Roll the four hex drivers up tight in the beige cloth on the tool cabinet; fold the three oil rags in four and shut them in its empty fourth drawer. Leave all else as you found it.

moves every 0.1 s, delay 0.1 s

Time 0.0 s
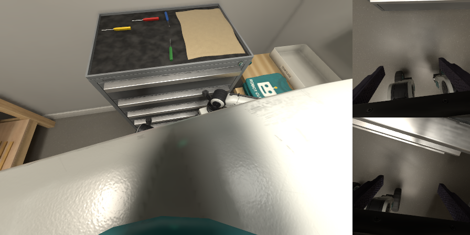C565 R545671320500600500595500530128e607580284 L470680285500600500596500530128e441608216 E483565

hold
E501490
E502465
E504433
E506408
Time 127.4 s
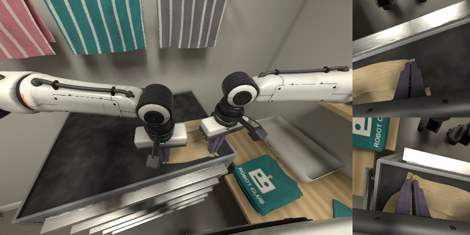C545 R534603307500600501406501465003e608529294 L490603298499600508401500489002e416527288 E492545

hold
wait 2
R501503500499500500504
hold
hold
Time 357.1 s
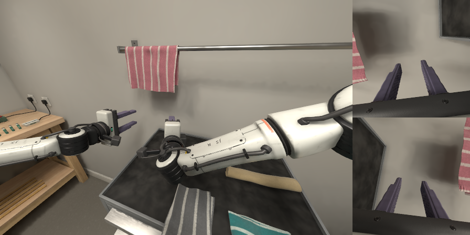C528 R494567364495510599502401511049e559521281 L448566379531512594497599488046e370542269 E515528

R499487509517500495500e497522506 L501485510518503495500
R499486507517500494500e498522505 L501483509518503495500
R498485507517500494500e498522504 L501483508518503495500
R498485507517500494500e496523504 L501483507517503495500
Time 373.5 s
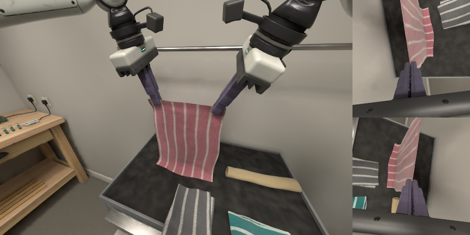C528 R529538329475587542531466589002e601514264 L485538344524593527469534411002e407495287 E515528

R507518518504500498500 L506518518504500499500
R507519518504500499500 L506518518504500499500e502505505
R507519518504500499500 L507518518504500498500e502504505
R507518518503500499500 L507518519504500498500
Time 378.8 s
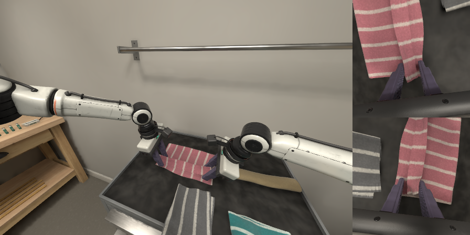C528 R530607329471591530532479592034e609548264 L485608345520597515467521408034e408519303 E515528

R499490499498500500500 L500490499499500500500
R499486498497500499500 L500486499498500500500
R499485499497500499500 L500485499497500501500
R499485499498500499500 L500486499e504492499
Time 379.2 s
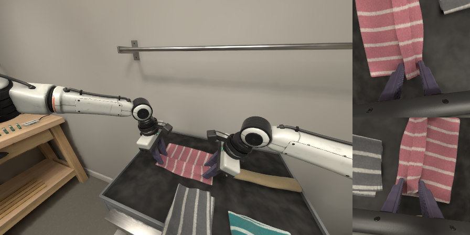C528 R530603329472592527532482593034e608545266 L485603345519597512467518407034e408518302 E515528

R500489499498500500500 L500489499498500501500
R500493499 L499493499
R500497500499500500500 L500498500
hold
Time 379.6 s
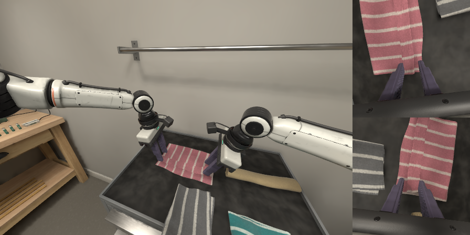C528 R530599329472593525532485593034e607544266 L485599344518598510467515407034e409516302 E515528

L500500500
hold
R500501500500500500497 L500500500500500500497
R499501502500501499500 L501500502
R499501506499501499500 L504501504499500500493
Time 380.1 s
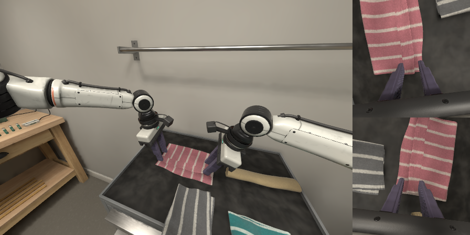C528 R529599329473593524533485593034e607544267 L485599345518598510467515407034e409516302 E515528

R500503512496500497500 L508503509497500501500
R501505517494500496500 L511505514496500502500
R500506519494501495500 L512506515496499502493
R500507517494501495500 L511506513496499502500
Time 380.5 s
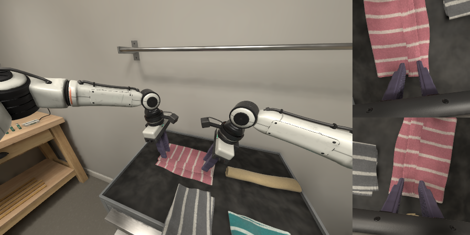C528 R529601335478596517532491594033e598543272 L489601350516599504467509406020e417519306 E515528

R501507513494501495493 L510506510496500502493
R501507510494501495500 L508507508497500502500
R500508507495500496493 L506508506497500502496
R500508505497500498500 L505508505498500502500
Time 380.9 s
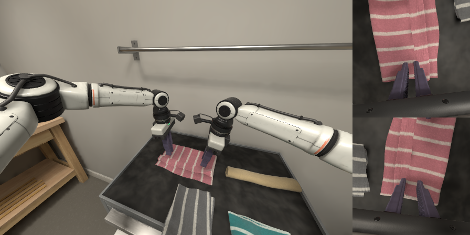C528 R529604340485599508533497595019e588542278 L493604354512599499467503406008e426522310 E515528

R501510504498500499493 L505509504
R501511503498500499500 L504510503499500501500e510503502
R500509502498500498497 L502509501499500501500
R500506501 L501506501
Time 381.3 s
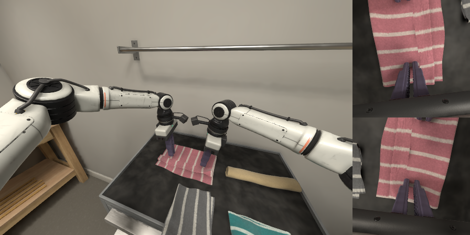C528 R530608341486599505532500595007e586544279 L494608355511599497467500406008e430523311 E515528

R499503499e500498501 L500503499
R499501497e502498500 L499501497
R498499494e504498498 L497500493
R496500489 L496499489
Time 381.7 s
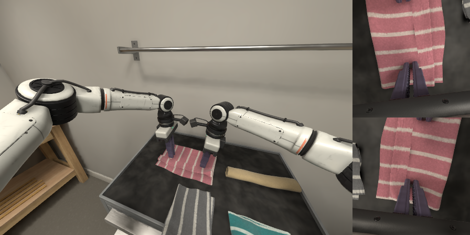C528 R529609340488599504533500595007e585544279 L494609353510599497467500406008e429523311 E515528

R496500487 L495499487
R496500487 L495500488
R495500487 L496500488
R495500487 L495500487
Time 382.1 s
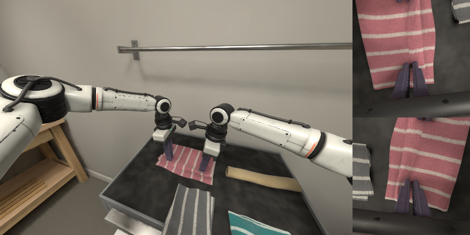C528 R527609334487599505533500595007e588544278 L492609348510599497467501406008e425522310 E515528

R495500487 L495500487
R495500486 L495500487
R495499486 L496500486e493493496
R495499486 L495499486
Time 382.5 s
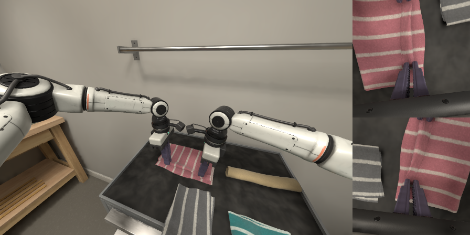C528 R525609329488599505533500595007e590544277 L490609343510599497467501406008e421521308 E515528

R496499487 L495498487
R496499488499500500505 L495499488499500501504
R496497490 L496498490
R497494491500500500511 L497495491500500500510
